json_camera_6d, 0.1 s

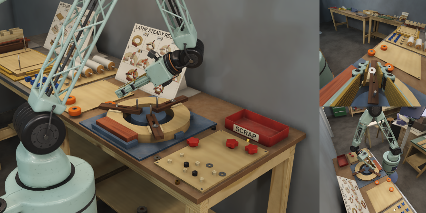R -147 -63 1756, -78 39 49, 33 -40 85, 24. Camera 827, -1 -90 -43
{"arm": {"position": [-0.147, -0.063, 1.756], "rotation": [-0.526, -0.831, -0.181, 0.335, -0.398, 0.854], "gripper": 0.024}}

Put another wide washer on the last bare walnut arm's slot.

{"arm": {"position": [-0.166, -0.047, 1.786], "rotation": [-0.522, -0.828, -0.203, 0.318, -0.411, 0.854], "gripper": 0.022}}
